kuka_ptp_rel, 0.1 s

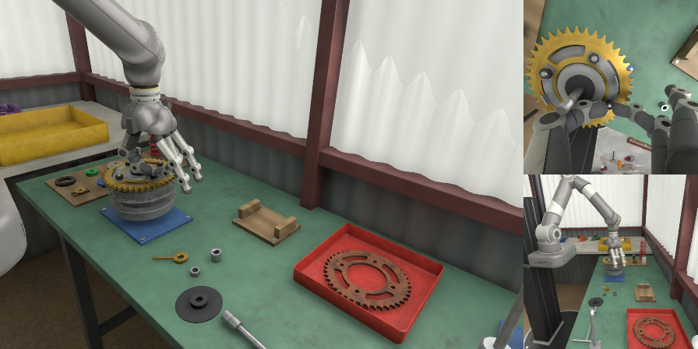R joints -77 33 -70 130 30 55 19, 440 113 884, 0 0 -100, 55 -84 1, 6, tips 0 -17 158, 30 99 175, 0 12 160, -30 99 175. Torso joints 704. Base. Camera 140 -581 1243, 61 66 -44, 75 -66 5

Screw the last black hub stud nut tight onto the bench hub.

PTP_REL {A1 0.25, A2 -0.70, A3 0.41, A4 0.23, A5 -0.38, A6 -0.63, A7 -1.41}
GRIP(9.4)
SET_thumb({thumb_x 0.0, thumb_y -1.1, thumb_z 0.0})
SET_middle({middle_x 0.0, middle_y 1.0, middle_z 0.0})
